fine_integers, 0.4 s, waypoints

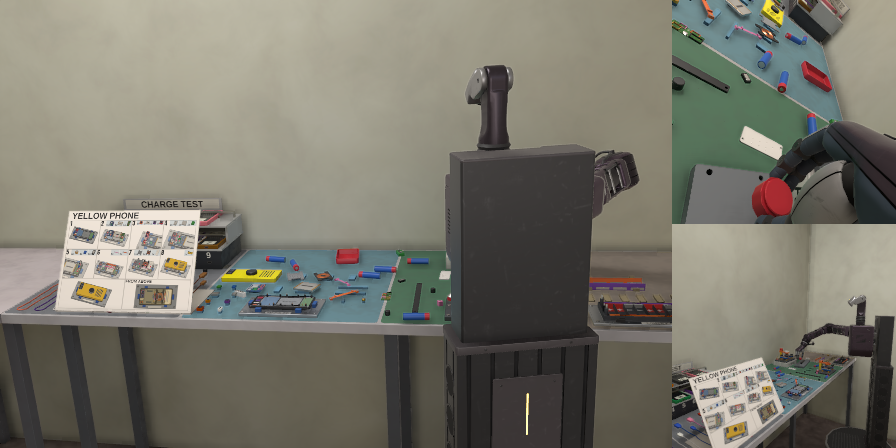R 519 -114 77, 0 1 -100, 59 81 1, 26, tips 13 19 105, 20 58 106, 6 57 106, -8 34 54, -18 33 49. Base. Camera -1258 404 669, 96 -6 -26, -8 -100 -5
51927,-11405,7680,-9798,-29841,-175,2624,1297,1888,10453,2008,5815,10573,562,5729,10561,-798,3440,5382,-1752,3266,4875,0,0,0

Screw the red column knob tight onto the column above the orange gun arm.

51873,-11445,7745,-9813,-29847,-182,1051,1298,2599,10334,2017,5547,10517,560,5601,10515,-798,3444,5304,-1750,3267,4785,-5442,-1156,2
